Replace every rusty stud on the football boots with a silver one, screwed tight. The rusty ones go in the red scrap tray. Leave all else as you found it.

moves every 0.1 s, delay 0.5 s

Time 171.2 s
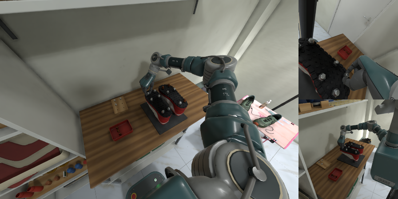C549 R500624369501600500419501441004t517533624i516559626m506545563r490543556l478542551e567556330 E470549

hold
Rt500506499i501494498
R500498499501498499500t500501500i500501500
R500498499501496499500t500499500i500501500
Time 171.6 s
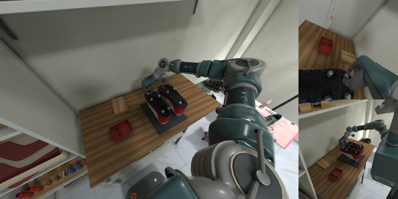C549 R500624369500600499400500499005t516532625i516559626m506545563r490543556l478542551e583555322 E470549

R499499499500490500500t500498500i500501500
R499500498500473500500t500498500i500501500
R499500499500454500500t500497500i500502499
R499499498500443500500t499495500i499507499m500498503r500498504l501498502
R499499498499441500500t499497500i499507499m500498505l500499503
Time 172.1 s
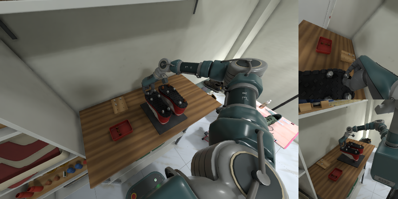C549 R500624369500600500400500498006t516532625i516560626m506545563r490543556l478542551e583554321 E470549

R499499497499440500500i499504500m500499507r500498507l501498506e443502521
R499499497500440500500m500500504l500499504
R499498498500441499500i500499500m500500502r500500504
R500498498500441499500m500500502r500500502l500500502
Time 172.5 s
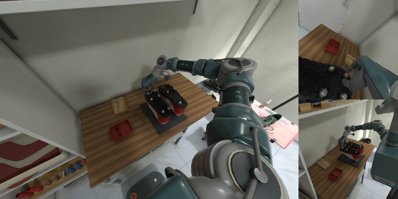C549 R500624369500600500407500464010t516529625i516563626m506545563r490543556l478542551e576556325 E470549

R500499498500441499500i500498500r500500502
R500500498501441499500m500500502e470488502
R501499498501441499500m500500502r500500501l501500501e477479501
R501499498501440499500m500500502
